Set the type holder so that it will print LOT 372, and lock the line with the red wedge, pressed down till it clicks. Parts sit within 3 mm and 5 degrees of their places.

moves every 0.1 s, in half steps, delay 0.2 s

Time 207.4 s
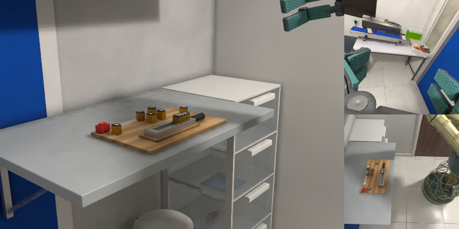C516 R552507403416530454451497587112e603456544

hold
R498504509501504498500
R494510522500510494500
R488516542501518489500
R482524565504526484500
R477534585503534479500
R473542600502540475500
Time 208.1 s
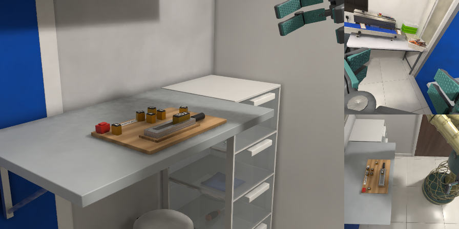C516 R550510410414535463460499592112e605455545

R469544610501544473500
R470544612499546471500
R471544609497548474500
R472544611495548474500
R470544612494546477500
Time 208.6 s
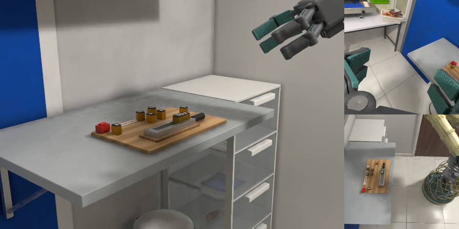C516 R542521438417556496498505600112e610454552

R470544612492546479500
R470544612492546484500
R470542612492546486500
R471544609493546487500
R469544610494546491500
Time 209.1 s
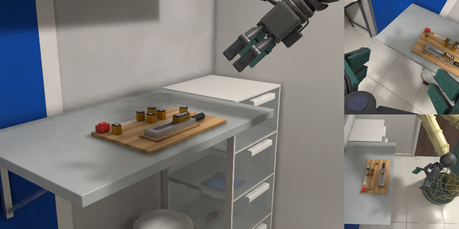C516 R534533469433571523541509591112e614460562

R470544612496546493500
R472542611497548495500
R471542609499548498500
R469542610502546499500
R469542610504546501500
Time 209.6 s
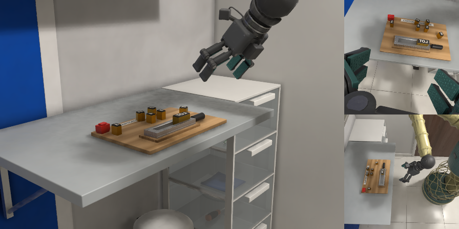C516 R526545499454577544576509564112e616468570

R470542612508548500500
R472542611510548499500e481534499
R471544609513548501500
R469544610515548500500
R471542607516546498500
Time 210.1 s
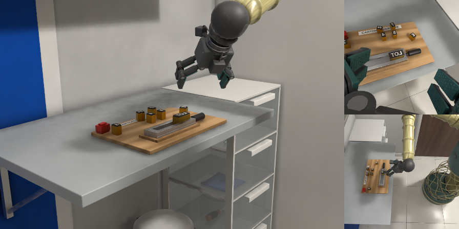C516 R519557529478574564597506525112e614476572

R471542609519546495500e461530469
R471542609521546492500e452522453
R474536596519540493500e452510444
R479528576515532494500e455510446
R486518556512524497500e466512459
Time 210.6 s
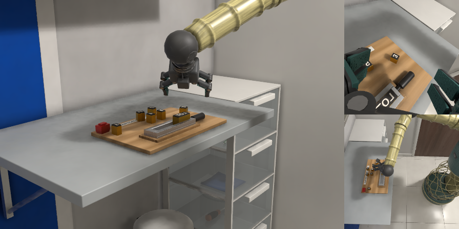C516 R511568559513563577598501482112e604485565

R491512536508514498500e476510471
R494506518504506499500e487502483
hold
hold
hold
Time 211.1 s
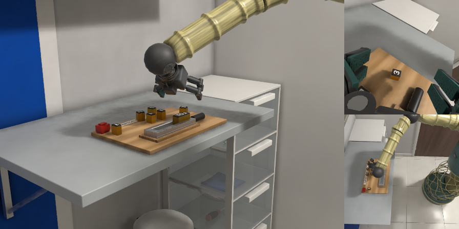C516 R509572570528557577594499466112e596487555

R499502502500500500460
R501508512500500500460
R503516520502500499460
R506520523500502500460
R506522521500502500466
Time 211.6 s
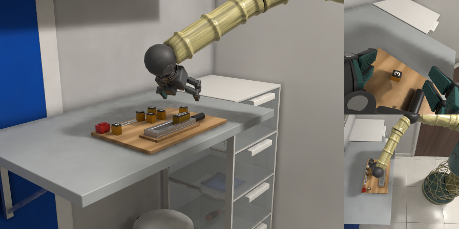C516 R509574572528557578594500467084e596487555

R503518520
R504514515
R503512510
R501514504
R500512500
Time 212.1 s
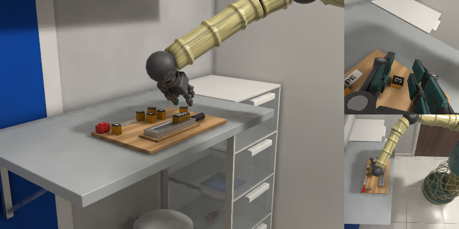C516 R510579577529556578594500466037e596491557

R499506498
hold
R500500500500500500463
R500500500
hold
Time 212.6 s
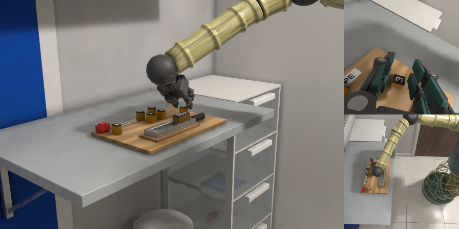C516 R510581577529556578594500466037e596492557

hold
hold
hold
R499470498500492500500
R499440498500484500500
R500420494501472502500
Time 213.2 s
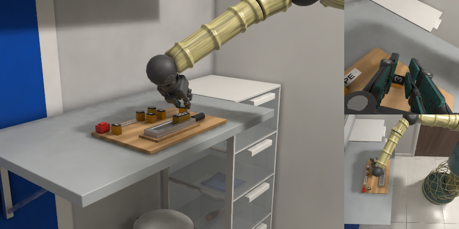C516 R510581578528556578594499466023e596492557

R499422488500460500500
R496442485500452500500
R492468479500448500500
R491486475500446500500
R492494471498444501500
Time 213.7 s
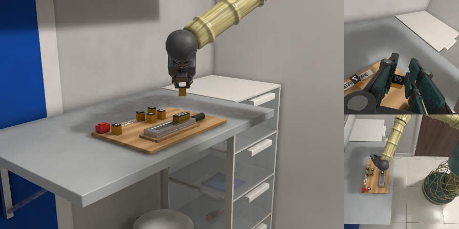C516 R509563575499556583600500501023e606474562

R491498467498444501500
R491500465500444500500
R490500461500444500500
R489500459500444500500
R489500459500444500500
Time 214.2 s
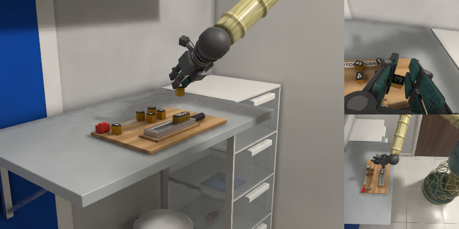C516 R506562566458556571586500551023e618465570

R489500459498444501500
R489500459498444501500
R489500459500444500500
R490500461500444500500
R490500461498444501500
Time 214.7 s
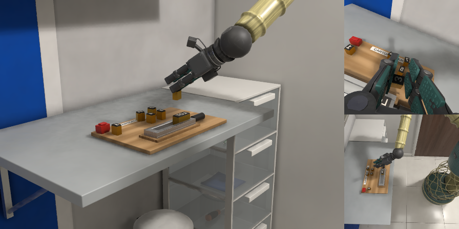C516 R503562554428556540548500587023e630463579

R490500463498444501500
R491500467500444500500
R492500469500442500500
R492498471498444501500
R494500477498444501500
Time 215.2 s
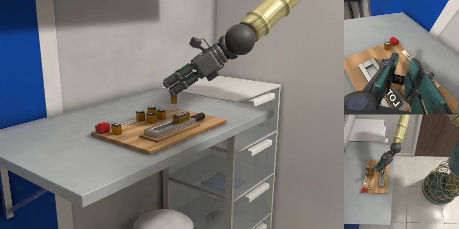C516 R501562544418557498497499600023e640465587

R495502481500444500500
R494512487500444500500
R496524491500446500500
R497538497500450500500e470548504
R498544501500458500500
